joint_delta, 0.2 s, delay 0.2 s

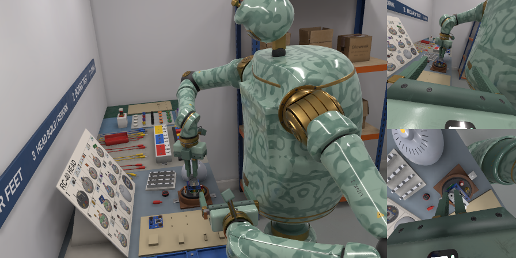R joints 77 53 -101 134 -146 97 -7, 301 -195 94, 0 -1 -100, -89 46 0, 14. L joints -21 60 -10 129 158 -60 93, 243 144 208, 2 -100 -1, -100 -2 0, 110. Torso joints 376. Base. Camera 380 923 718, -8 -92 -37, -99 11 -7

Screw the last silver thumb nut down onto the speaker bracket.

R386509623497451570987496 L500500500500500500500500 B500500500
